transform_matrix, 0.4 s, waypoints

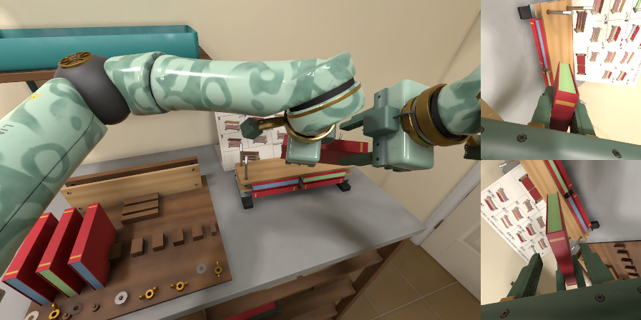R 517 -61 312, 57 45 -69, -74 -9 -67, 56. L 536 23 277, 66 5 -75, 75 8 66, 22. Base. Head 18 37. Camera 160 26 511, 76 24 -60, 31 -95 0
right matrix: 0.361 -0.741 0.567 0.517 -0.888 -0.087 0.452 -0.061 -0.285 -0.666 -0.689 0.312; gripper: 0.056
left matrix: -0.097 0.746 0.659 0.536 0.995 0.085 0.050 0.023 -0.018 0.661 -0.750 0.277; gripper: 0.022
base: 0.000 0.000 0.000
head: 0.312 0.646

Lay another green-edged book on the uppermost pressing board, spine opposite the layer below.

right matrix: 0.361 -0.738 0.571 0.529 -0.888 -0.085 0.452 -0.050 -0.285 -0.670 -0.686 0.297
left matrix: -0.094 0.744 0.662 0.536 0.995 0.085 0.045 0.023 -0.023 0.663 -0.748 0.278; gripper: 0.000
head: 0.314 0.646
